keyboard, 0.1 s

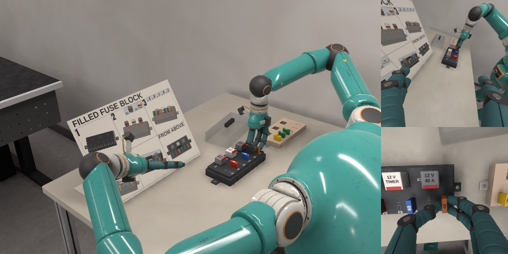R 203 755 1264, -1 100 8, 66 -5 75, 8, tips 0 -13 145, 12 13 146, -12 12 147. L -116 619 964, 51 44 74, 86 -19 -47, 126, tips 0 75 145, 12 -74 147, -12 -74 147. Base. Camera 814, -2 47 88, 100 4 0

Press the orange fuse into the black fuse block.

-
